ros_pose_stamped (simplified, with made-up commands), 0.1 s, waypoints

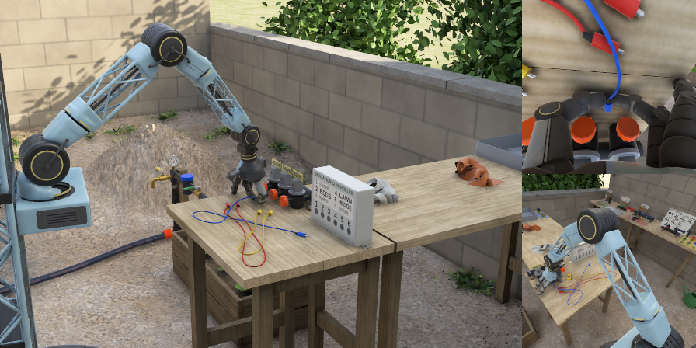R 789 203 6, 18 13 -98, -23 97 9, 8, tips 0 -17 157, 30 111 168, 0 14 160, -30 102 173. Camera 84 -1986 883, 30 90 -32, 95 -32 0
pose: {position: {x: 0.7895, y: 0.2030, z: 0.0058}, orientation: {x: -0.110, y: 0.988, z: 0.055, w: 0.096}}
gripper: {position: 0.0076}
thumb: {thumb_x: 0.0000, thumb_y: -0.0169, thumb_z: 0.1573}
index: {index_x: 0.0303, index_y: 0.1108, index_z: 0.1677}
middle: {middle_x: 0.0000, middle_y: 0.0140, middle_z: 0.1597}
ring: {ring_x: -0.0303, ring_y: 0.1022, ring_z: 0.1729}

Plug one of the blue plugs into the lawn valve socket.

pose: {position: {x: 0.7899, y: 0.2027, z: 0.0048}, orientation: {x: -0.112, y: 0.988, z: 0.046, w: 0.100}}
gripper: {position: 0.0000}
thumb: {thumb_x: 0.0000, thumb_y: -0.0123, thumb_z: 0.1552}
index: {index_x: 0.0303, index_y: 0.1040, index_z: 0.1719}
middle: {middle_x: 0.0000, middle_y: 0.0054, middle_z: 0.1556}
ring: {ring_x: -0.0303, ring_y: 0.0985, ring_z: 0.1747}
